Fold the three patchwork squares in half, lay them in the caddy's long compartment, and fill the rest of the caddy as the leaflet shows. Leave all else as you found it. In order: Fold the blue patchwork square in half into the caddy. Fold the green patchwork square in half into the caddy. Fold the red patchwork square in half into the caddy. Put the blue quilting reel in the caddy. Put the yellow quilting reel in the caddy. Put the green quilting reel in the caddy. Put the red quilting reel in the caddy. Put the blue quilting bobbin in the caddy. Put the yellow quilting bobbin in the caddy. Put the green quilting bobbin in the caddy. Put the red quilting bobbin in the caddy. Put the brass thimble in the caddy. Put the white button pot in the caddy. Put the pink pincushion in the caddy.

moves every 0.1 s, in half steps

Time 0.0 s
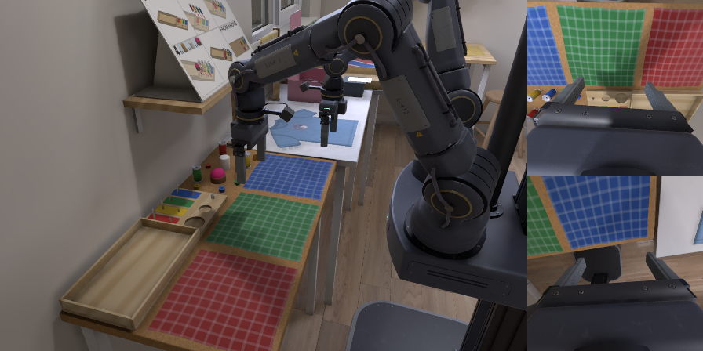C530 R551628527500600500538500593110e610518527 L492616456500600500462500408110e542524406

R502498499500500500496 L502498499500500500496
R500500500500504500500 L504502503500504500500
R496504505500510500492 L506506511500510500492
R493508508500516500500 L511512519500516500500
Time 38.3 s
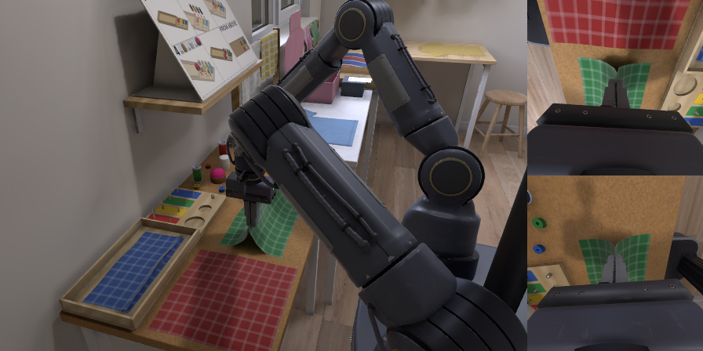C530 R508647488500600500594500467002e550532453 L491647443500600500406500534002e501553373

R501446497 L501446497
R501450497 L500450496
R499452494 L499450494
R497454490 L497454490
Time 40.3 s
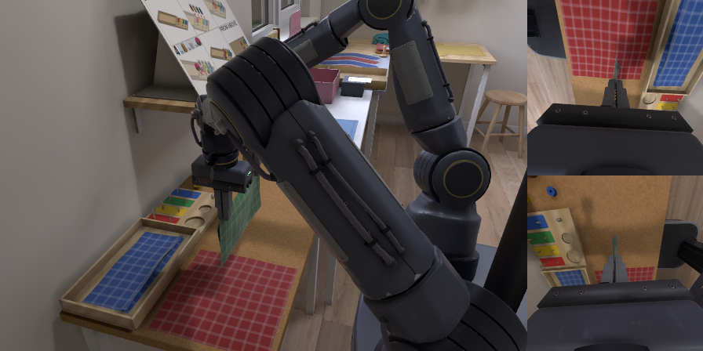C530 R493622460498600501595502468002e556521437 L477622414499600501405498532002e499533345

R476498452 L478496451
R476496452 L479496452
R478496451499498503500 L476498452501498502500
R478498451 L478498451
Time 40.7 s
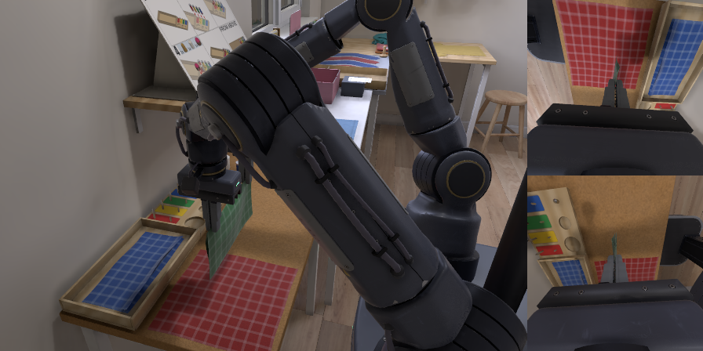C530 R488621450497600501595503469002e554521434 L472622405498600501405498531002e498530338

R477498453 L478498451
R476498456 L475498454
R475498459 L475498459
R473498463 L475498463
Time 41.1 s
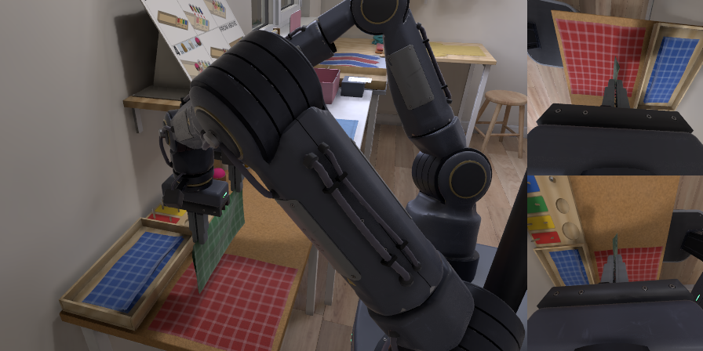C530 R482621442497600501595503469002e550521430 L467621396498600501405498531002e497529331

R471498468501498502500 L473498467499498503500
R468498470 L470498471
R468498474 L468498474
R466500480502500504500 L466498480502500504500
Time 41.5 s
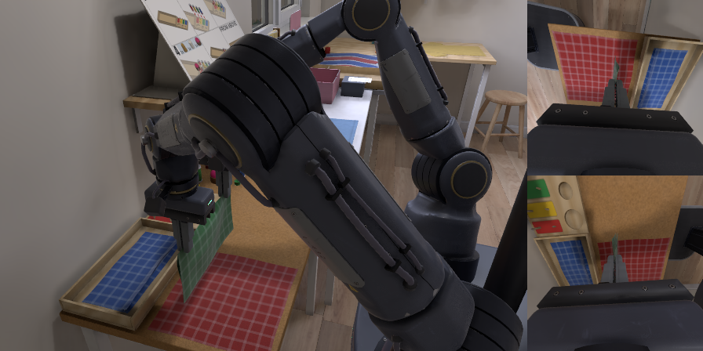C530 R476621436497600501595503470002e545523427 L461621390497600501405497531002e497529327

R464500483501500506500 L464500483503500505500
R462498489502500508500 L462500489502500508500
R458498494503500510500 L458500494503500510500
R456500499504500511500 L455500497504500511500
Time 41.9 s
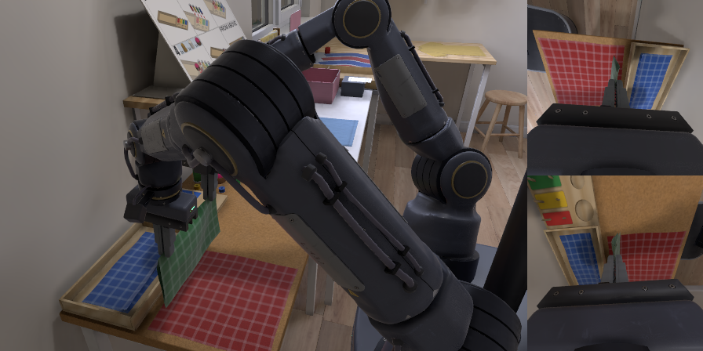C530 R466621434491600503595510470002e541525425 L452622388491600503405491530002e495530326

R455500502504500511500 L455500502504500511500
R454502507503500510500 L455500506503500510500
R454502512503500510500 L454500512503498510500
R450502513504500511500 L450500513504500511500
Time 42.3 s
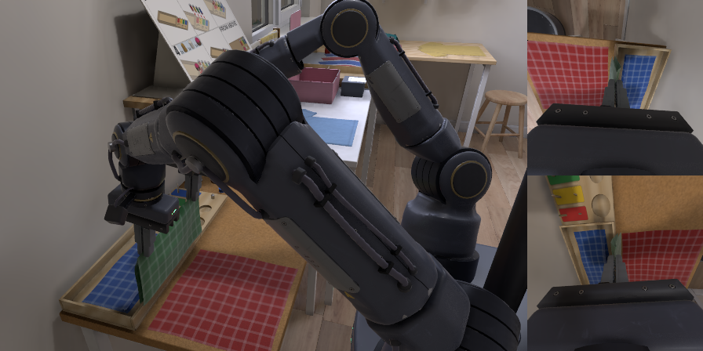C530 R457622436484599505594517470002e536529424 L442622389484599505406484530002e493532327

R449500514504500511500 L450502516502500512500
R448500517504500511500 L447502515504500511500
R451500518503500510500 L450500516503500510500
R450500516503500510500 L450500516503500510500
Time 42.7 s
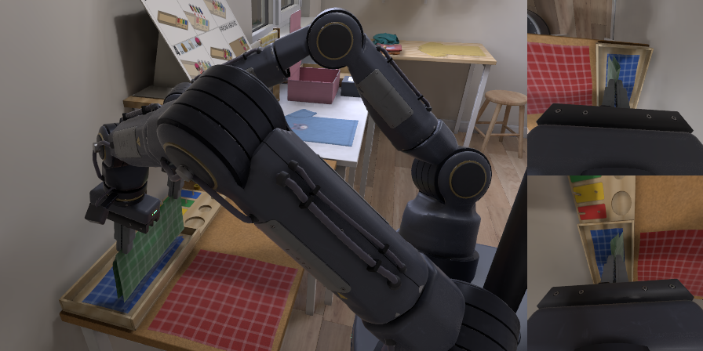C530 R446622439477597508593524471002e531533424 L431622393477597507407476529002e490536330

R450500516504500511500 L450500516504500511500
R450500516502500512500 L450500516504500511500
R451500515502500512500 L451500515504500511500
R451500515503500510500 L451500515503500510500
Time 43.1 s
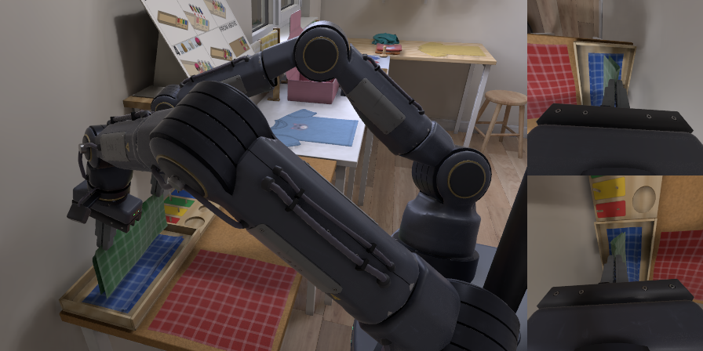C530 R435623442470595510590532471002e526539425 L420623396470595510410469529002e487540334

R454500516503500510500 L453500514503500510500
R458500514503500510500 L458500514503500510500
R461500512503500510500 L462500514503500510500
R465498510502500508500 L465498510502500508500
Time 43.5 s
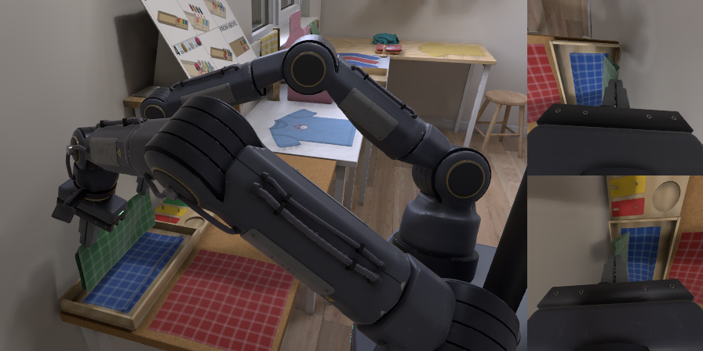C530 R426623445464593511588538472002e521545425 L411623399465593512412463528002e484545337

R467498511502500508500 L469500510502500508500
R473500508 L473500508
R476500506503500505500 L477498508503500505500
R481500506503500505500 L481498506503500505500
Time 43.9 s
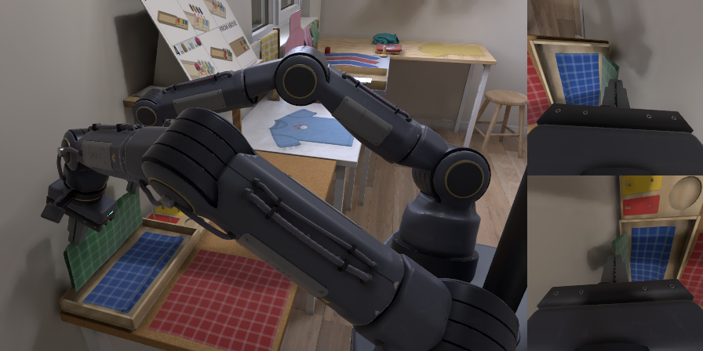C530 R420623447461591512587541472002e518550425 L405624401462591513413460528002e482549340

R485498506 L485498506
hold
L498498501
hold
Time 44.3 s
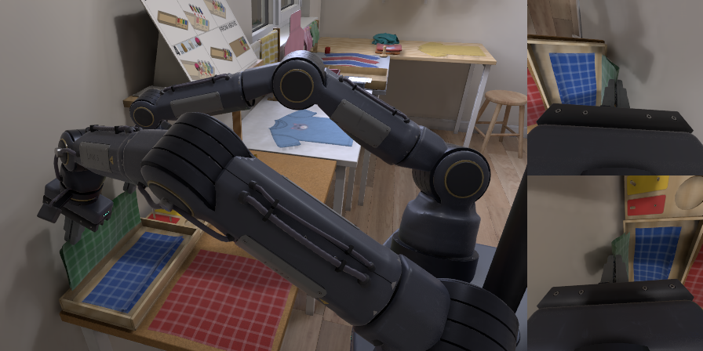C530 R418623448460591513586542472002e517552426 L403624402460591513414458528002e481550341

hold
hold
hold
R503498501
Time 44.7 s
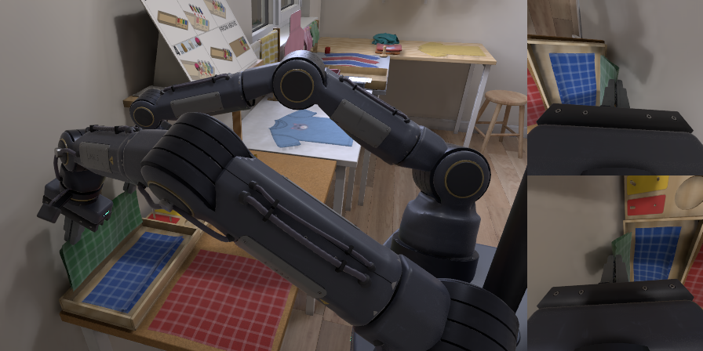C530 R418623448460591513586542472002e517552425 L403624402460591513414458528002e481550341

L505498502
R503500501
L503498501
hold
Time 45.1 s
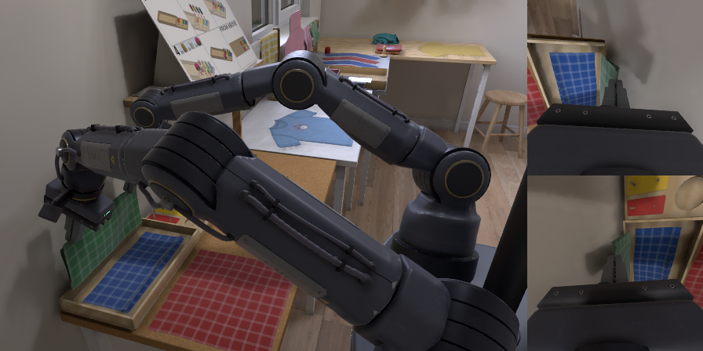C530 R418624448460591513586542472002e517552426 L403624402460591513414458528002e481550341

hold
hold
hold
hold
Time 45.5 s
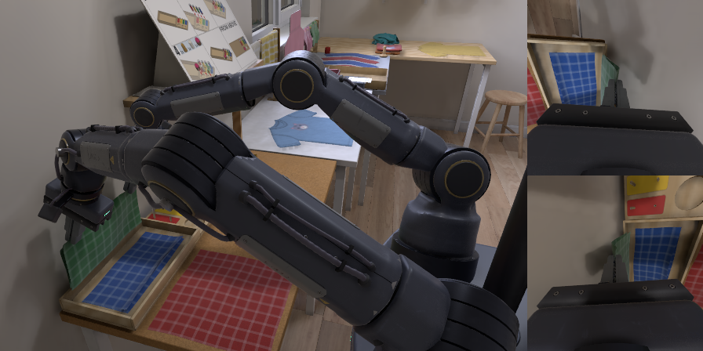C530 R418624448460591513586542472002e517552426 L403624402460591513413458528002e481550341

hold
R503502501 L502502499
R503506501 L502506499
R504512500 L502512499
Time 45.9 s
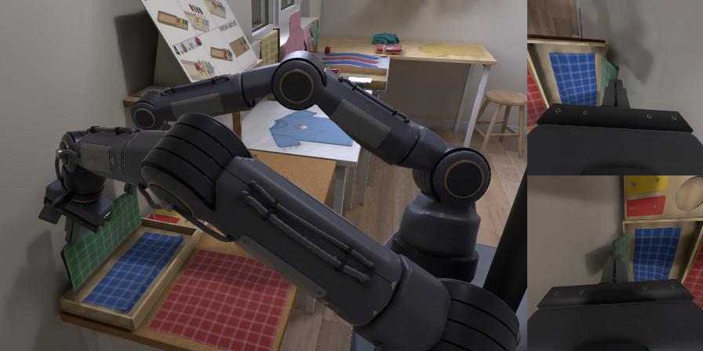C530 R418625448460591513586542473002e517552426 L403625402460591513413458528002e481551341

R504514498 L503514501
R502516499 L503518501
R503518501 L504520500
R503522501 L504522498
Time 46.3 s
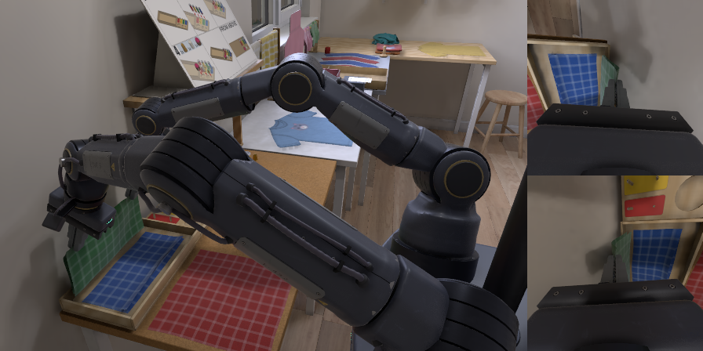C530 R418629448460591513586542472002e516553426 L404629402460591513413458528002e481552341

R504524500 L504524500
R508524498 L508524498
R514522497 L513522495
R518518495 L517518493e498500492
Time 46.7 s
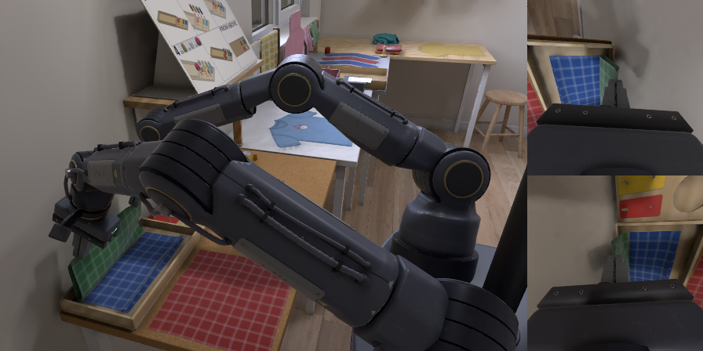C530 R419633448460591513586542472002e516554426 L405633402460591513414458528002e480553341

R521516493 L521516493e499498494
R523516492 L522516495e500496496
R523516492e506492506 L523516492
R522516495 L523518492
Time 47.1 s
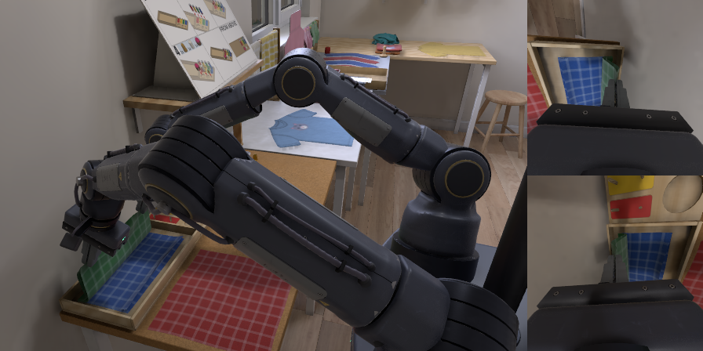C530 R424638446460591513586542473002e517551426 L409638400460591513414458527002e481551340

R522518495 L523518492
R521518493 L522516495
R521518493 L521516493
R524516494 L521516493
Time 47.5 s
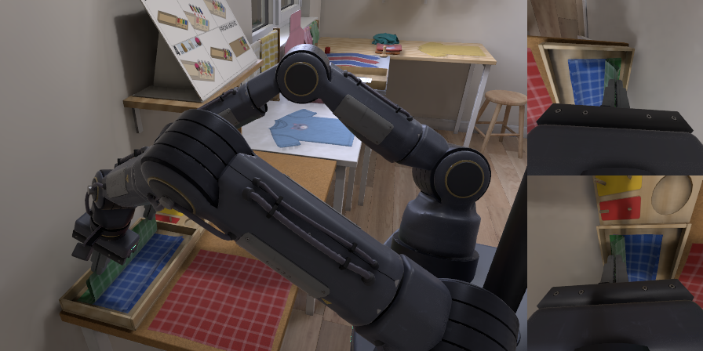C530 R428642445460591513586542473002e519549426 L413642399460591513414458528002e482549340

R524516494 L522516495
R521516493 L522518495
R521518493 L521518493
R521518493 L522518490
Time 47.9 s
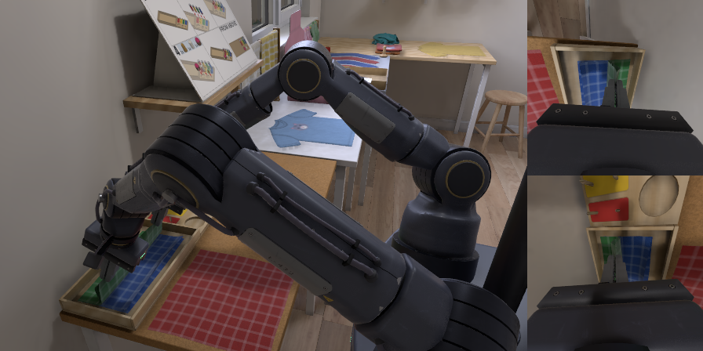C530 R432645444460591513586542472002e519547425 L417645398460591513414458528002e483548340

R521518493 L523516492
R521518493 L521518493
R521518493 L519518494
R519518494 L520520496
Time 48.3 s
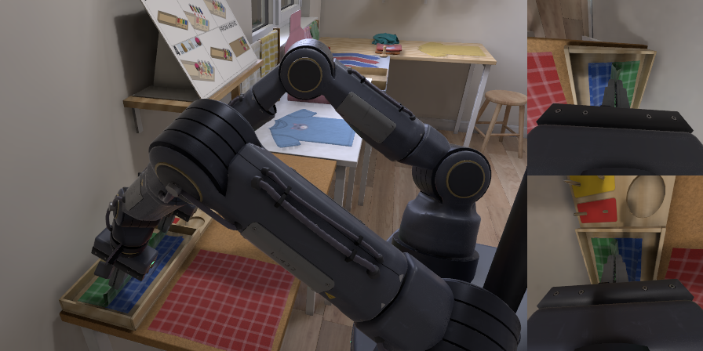C530 R436650442460591513586542473002e520546424 L421650396460591513414458528002e484547341

R519520494 L519518494
R519520494 L521520493
R521520493 L519518494
R519518494 L519518494
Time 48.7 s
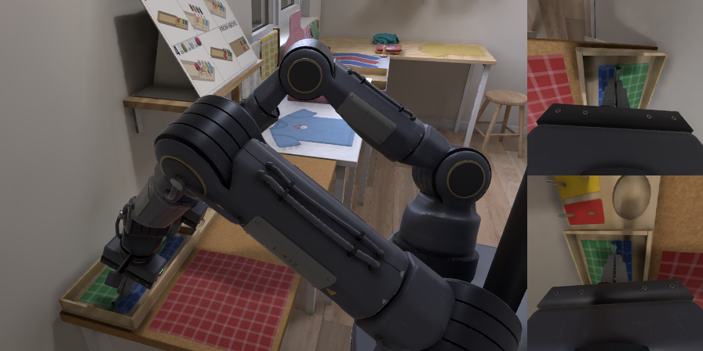C530 R440654441460591513586542472002e520546423 L425654395460591513414458528002e485547343

R516516496 L518516495
R516514496 L515514494
R513510495 L511512496
R511508496 L511510499
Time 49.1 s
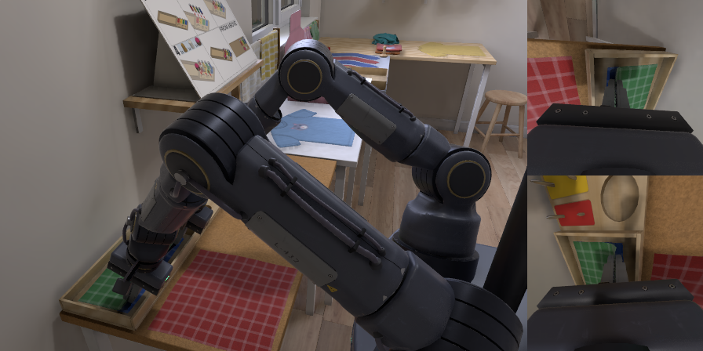C530 R442657441460591513586542473002e519547423 L428657394460591513414458528002e486546345

R508506498 L508506498
L506502499
L504500498
hold
hold
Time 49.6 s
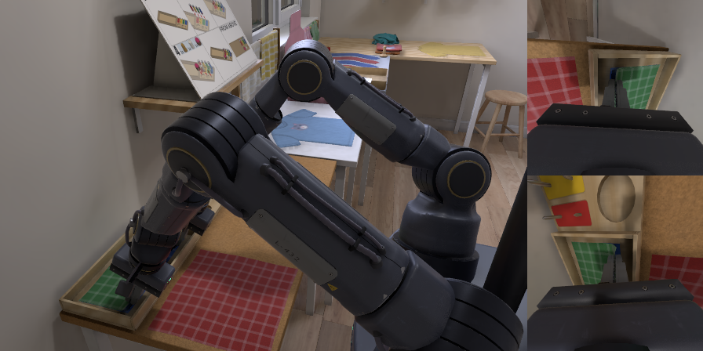C530 R443658440460591513586542473002e519547422 L428658394460591513414458528002e486546346

R502500499500500500513 L502498499500500500513
hold
hold
hold
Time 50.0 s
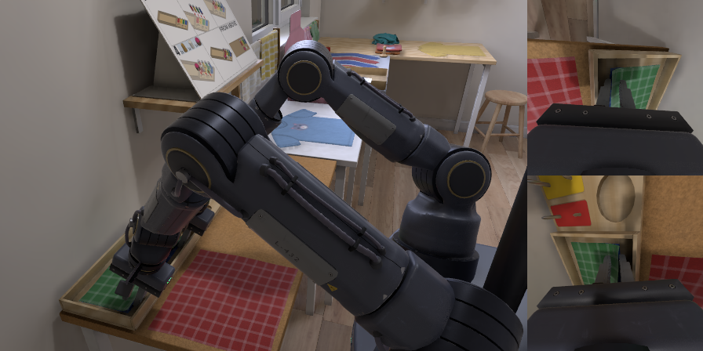C530 R443658440460591513586542473015e519547422 L428658394460591513413458528015e486547345

R502494499 L503496501
R508482498 L508484498
R515466494 L516468496
R525448491 L525446491
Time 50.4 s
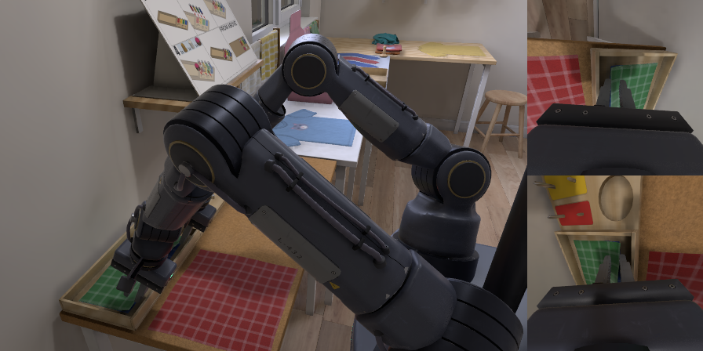C530 R444655440460591513587542473015e521544422 L430655394460591513414458528015e487544344

R533434489500500500503 L533434489500500500503
R542438486499500498500 L542438486499500498500
R551452481498500492506 L551452481496500493506
R562476475496500484500 L561474474494500485500
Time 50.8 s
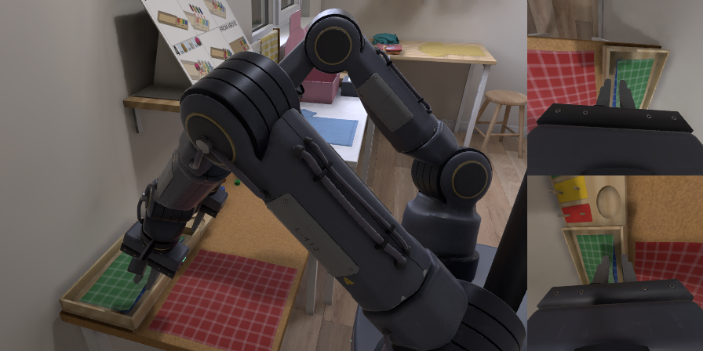C530 R454642436463592512588539472021e530534420 L439642390463592512412461528017e493534338

R571492468492500477503 L571492468492500477509
R579504466492500473500 L578504464492500473500
R583506464491500471503 L583506464491500471503
R585506463491500471500e516488509 L585508463491500471500
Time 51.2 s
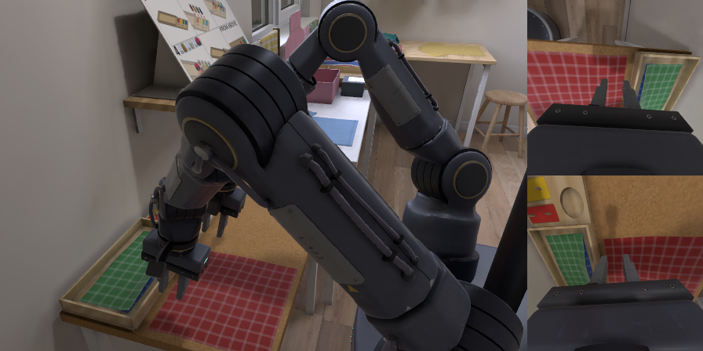C530 R470643429481598506593520470027e535529420 L456643383481598506407480530027e494531331

R584508466491500471503 L584508466491500471503
R578512468493500474500 L578512467492500473500
R568518470492500477503 L568518470492500477503
R542526481494500485500 L542526481495500487500
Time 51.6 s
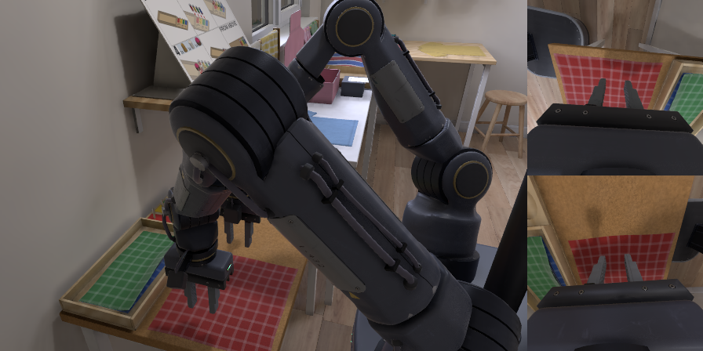C530 R485646423499600501595502470033e537527421 L470646377499600501405499531033e494531326

R518532495 L519532492
R504522500 L504522498
L500508500
R501500497
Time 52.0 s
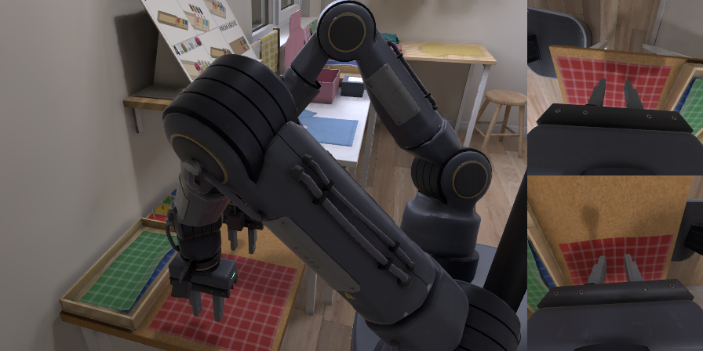C530 R486650423500600500595500470033e535530421 L471650376500600500405500531033e492533328

hold
hold
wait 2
R503498501 L500498500
hold
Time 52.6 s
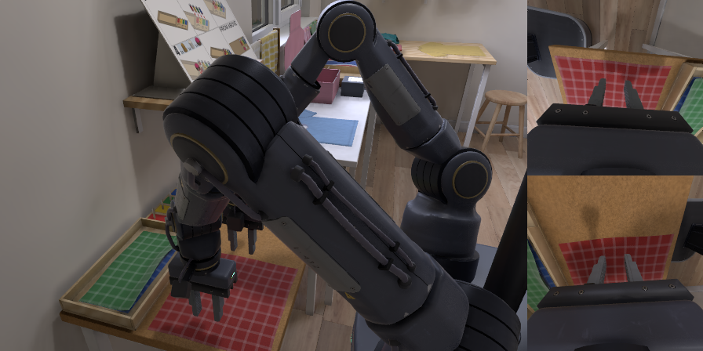C530 R486650423500600500595500470033e534530421 L471650376500600500405500531033e492533328

hold
hold
R502508499 L502508499
R500516500 L502518499
R500524500 L502524499
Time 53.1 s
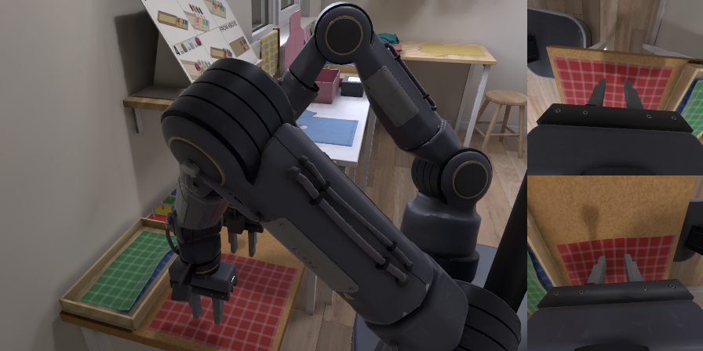C530 R486652423500600500595500470033e533531421 L471653376500600500405500531033e491534329

R500526500 L501526502
R503528501 L501528502
R503526501 L501528502
R501524502 L500522500500500500500
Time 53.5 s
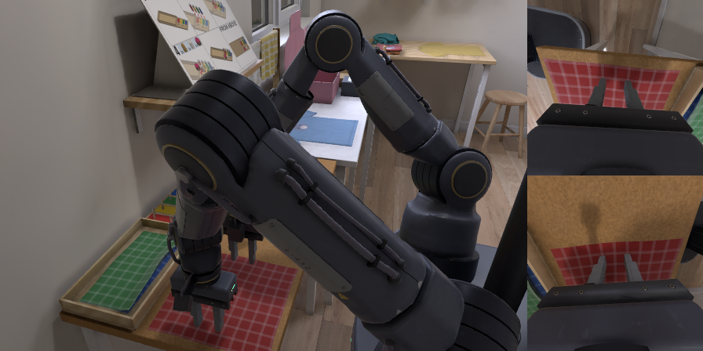C530 R486658423500600500595500470033e530534421 L471658377500600500405500531033e489537332

R500520500 L502520499
R500512500 L502512499
hold
hold
hold
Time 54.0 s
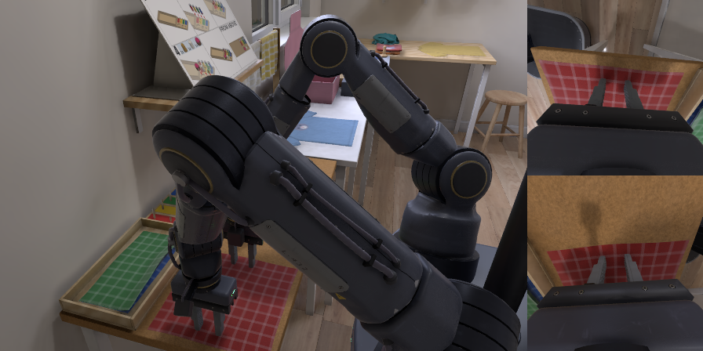C530 R486661423500600500595500470033e528536421 L471661377500600500405500531033e488539333

R503500501 L502500499
R503502501 L502502499
R502504499 L502504499
R502504499 L502504499
R502504499 L502504499
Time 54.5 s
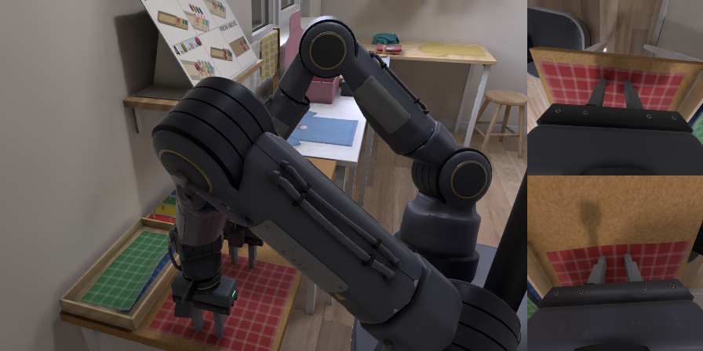C530 R486662423500600500595500470033e527536421 L471662377500600500405500531033e487539333

R502504499 L501504502
R502504499 L501504502
R502506499 L501504502
hold
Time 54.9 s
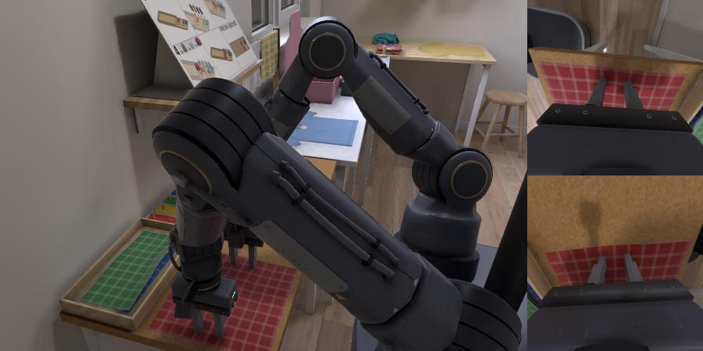C530 R486662423500600500595500470033e527537421 L471662377500600500405500531033e487540334

hold
R502504499
hold
hold
R502504499500500500492 L501504502500500500492
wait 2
L501502502
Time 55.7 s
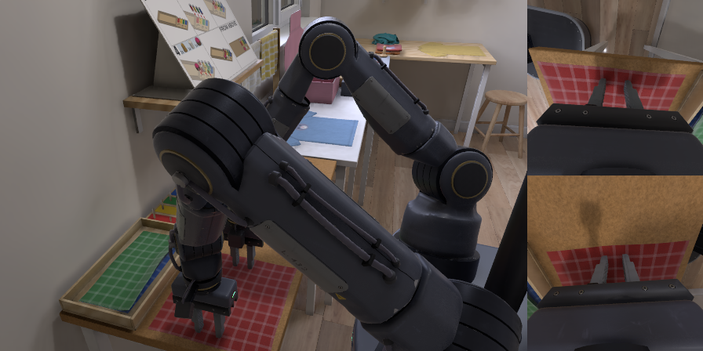C530 R486662423500600500595500470026e527537421 L471662377500600500405500530028e487540334

hold
hold
R503504501500500500494 L502504499502500499494
hold
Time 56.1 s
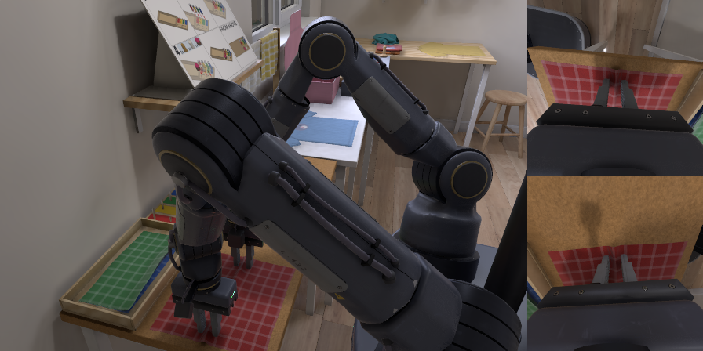C530 R486662423500600500595500470020e527537421 L471662377500600500405500530020e487540334

hold
L504502498
R503504501500500500493 L504504498500500500493
hold
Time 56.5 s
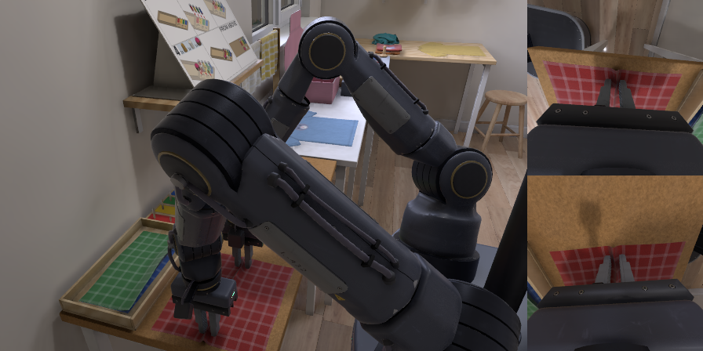C530 R486662423500600500595500470014e527537421 L471662377500600501405500530014e487540334

hold
hold
R503504501500500500495 L502504499500500500495
hold
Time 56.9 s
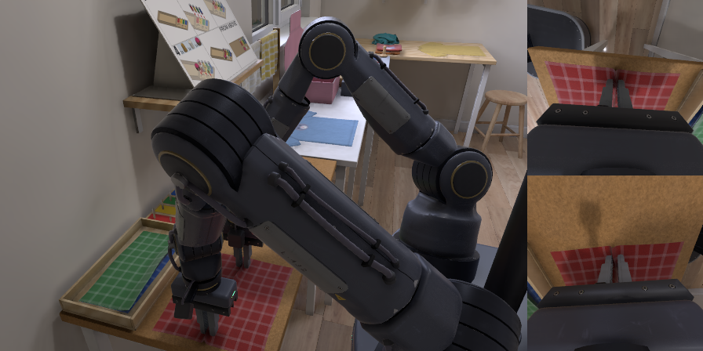C530 R486662423500600500595500470009e527537421 L471662377500600500405500530008e487540334

L502502499
hold
R502504499500500500495 L502504499500500500495
hold
hold
hold
hold
hold
hold
hold
hold
hold
hold
L502502499
hold
L502504499
hold
hold
hold
hold
hold
hold
hold
hold
hold
hold
hold
L502502499
hold
L502504499
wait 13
L502502499
hold
L502504499
hold
hold
hold
hold
hold
hold
hold
hold
hold
hold
R502500499 L502498499
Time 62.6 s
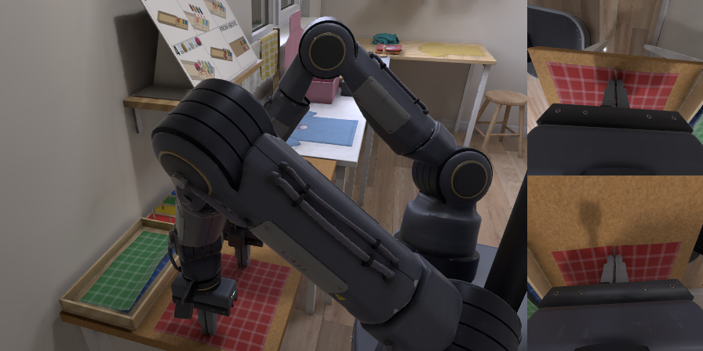C530 R486662423500600500595500470002e527537421 L471662377500600500405500530002e487540334

R502492499 L502490499
R502484499 L502482499
R503476501 L504476498
R503470501 L504472498
